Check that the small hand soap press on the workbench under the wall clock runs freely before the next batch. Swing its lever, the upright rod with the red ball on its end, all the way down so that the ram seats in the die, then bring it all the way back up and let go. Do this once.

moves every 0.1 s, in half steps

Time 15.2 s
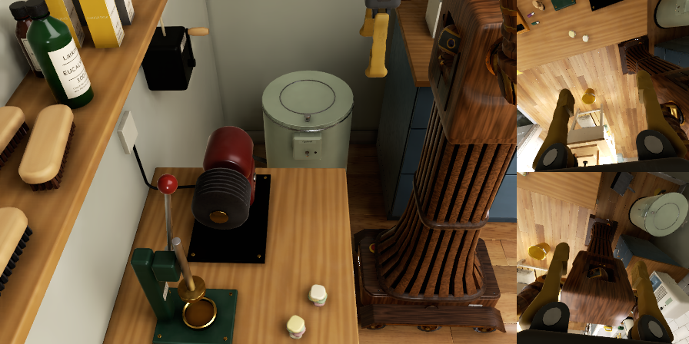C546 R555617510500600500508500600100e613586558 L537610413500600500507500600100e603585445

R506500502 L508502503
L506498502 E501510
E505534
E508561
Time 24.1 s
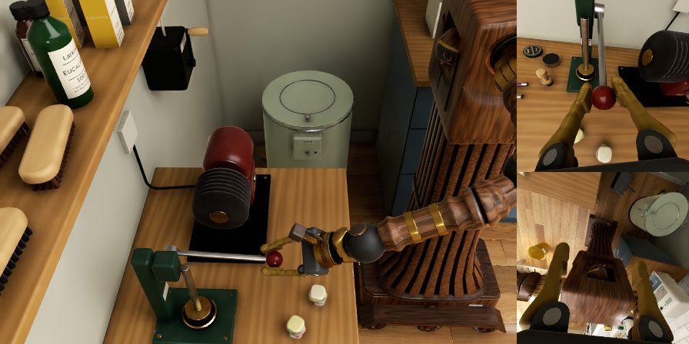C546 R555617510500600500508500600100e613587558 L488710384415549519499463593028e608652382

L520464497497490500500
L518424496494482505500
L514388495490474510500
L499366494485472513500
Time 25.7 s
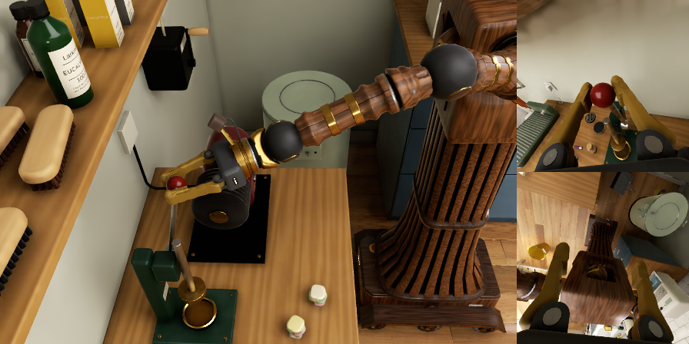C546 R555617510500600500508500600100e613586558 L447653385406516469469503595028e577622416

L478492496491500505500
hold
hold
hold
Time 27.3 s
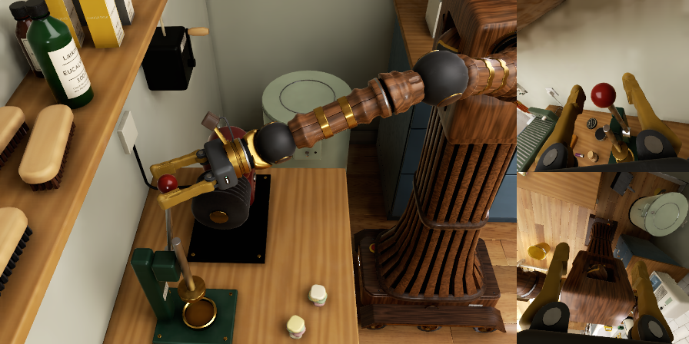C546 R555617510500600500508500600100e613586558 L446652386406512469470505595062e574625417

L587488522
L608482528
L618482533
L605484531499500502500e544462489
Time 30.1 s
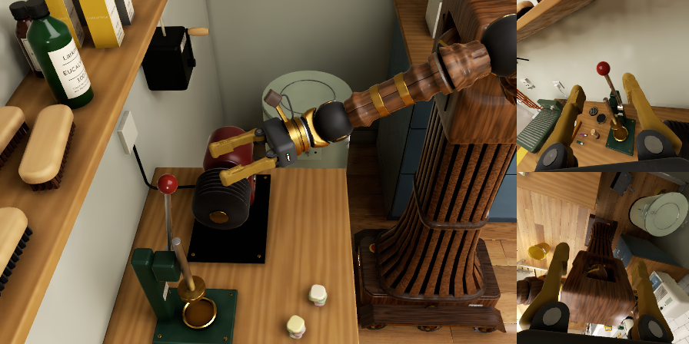C546 R555617510500600500508500600100e613586558 L471648394406512469470506595062e596607409

done
